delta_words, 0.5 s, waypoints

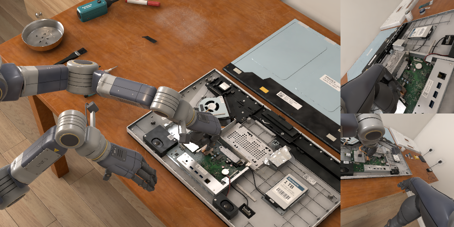R -141 1195 820, 0 100 0, 100 0 -7, 96, tips 15 -12 123, 21 106 124, 4 106 125, -13 107 122, -28 104 102. L 67 1315 1005, 0 100 0, -98 0 -20, 0, tips 21 -44 80, 18 -48 125, 6 -43 74, -10 -40 66, -22 -39 60. Camera 1363, -2 76 65, 100 3 0

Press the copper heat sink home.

R right 0 tipaway 0 L left 5 up 2 away 5t500500500i500500500m500500500r500500500l501500499
